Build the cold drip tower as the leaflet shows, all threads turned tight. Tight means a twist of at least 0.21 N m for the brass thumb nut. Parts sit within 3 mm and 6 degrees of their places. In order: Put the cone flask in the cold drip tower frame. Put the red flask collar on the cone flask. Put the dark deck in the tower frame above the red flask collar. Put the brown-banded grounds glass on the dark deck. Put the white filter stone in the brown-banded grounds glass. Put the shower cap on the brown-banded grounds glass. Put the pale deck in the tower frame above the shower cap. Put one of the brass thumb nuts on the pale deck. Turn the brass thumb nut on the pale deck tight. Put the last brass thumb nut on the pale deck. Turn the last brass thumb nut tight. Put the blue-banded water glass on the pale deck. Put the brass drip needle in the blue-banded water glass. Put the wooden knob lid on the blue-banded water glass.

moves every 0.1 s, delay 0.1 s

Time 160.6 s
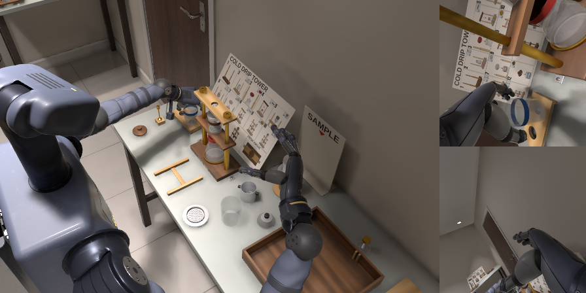C547 R520668404429505571562457565096t515488623i521606624m504606625r487607622l472604602e505733309 L466784570492588547401500484076t515499624i524408626m506408625r490460566l479461559e396723487

Lt500495500i500504500m500505500
hold
Lt500495500i500504500m500505500
Lt500495500i500504500m500505500
Lt500495500i500504500m500505500
Lt500496500i500504500m500505500
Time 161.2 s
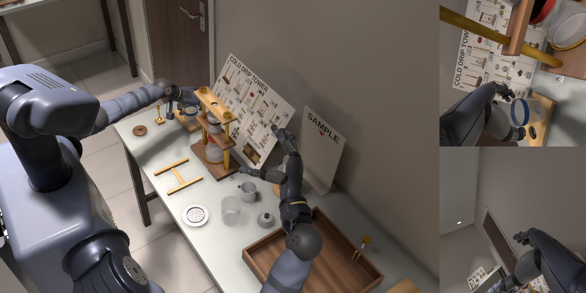C547 R520668404429505571562457565096t515488623i521606624m504606625r487607622l472604602e505733309 L466784570492588547401500484062t515492624i524414626m506416625r490460566l479461559e396723487

Lt500496500i500504500m500505500
Lt500496500i500504500m500505500
Lt500501500i500505500m501500500
Li500505500m500499500
Lt500496500i500501500m500503499
Lt500486499i500504500m500507499r500499498l500499499
Lt501477497i499507499m500511498r500500497l501500497
